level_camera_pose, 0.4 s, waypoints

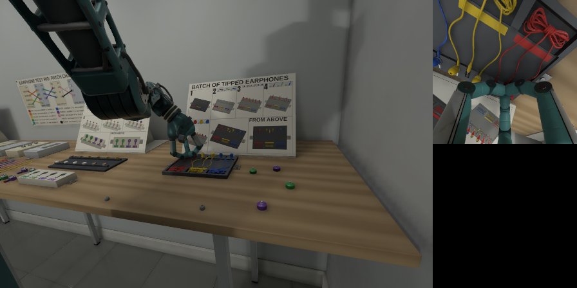R -122 238 653, 8 97 24, -95 -1 33, 0, tips 0 -7 138, 7 4 137, -8 4 136. Base. Camera 255, -3 30 95, 100 10 0
R469559413508597524405499533000t500500500i500500500m500500500 B500500500

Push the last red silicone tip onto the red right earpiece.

R469559413508597524405500532000t500505496i494496496m504498497
